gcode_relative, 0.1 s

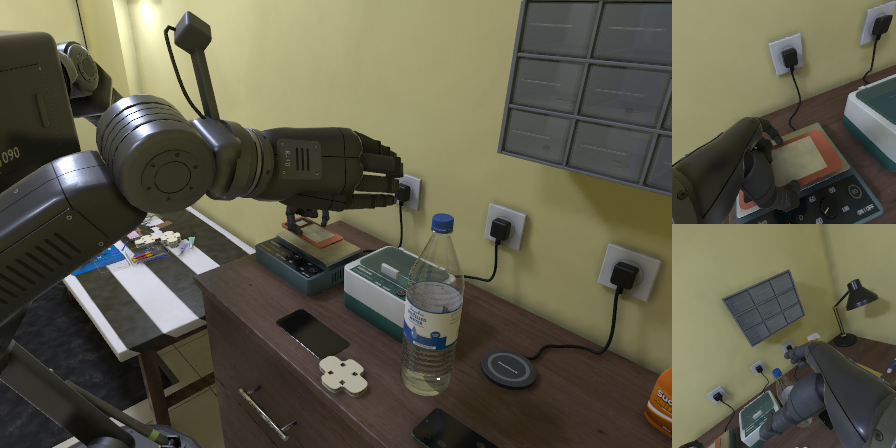R 562 -176 436, 13 88 -46, 99 -8 12, 96, tips 15 -12 123, 21 106 124, 4 106 125, -13 107 122, -28 104 102. L 474 328 103, 27 -28 -92, -71 -71 1, 40, tips 16 -10 117, 16 -84 118, 6 -45 62, -10 -43 56, -22 -42 51. Camera 589 -673 606, -5 90 -44, 100 6 0

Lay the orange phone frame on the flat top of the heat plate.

T2 G91 G1 X1.8 Y2.6 Z-7.8 A0.0 B0.0 C0.0 S24.5
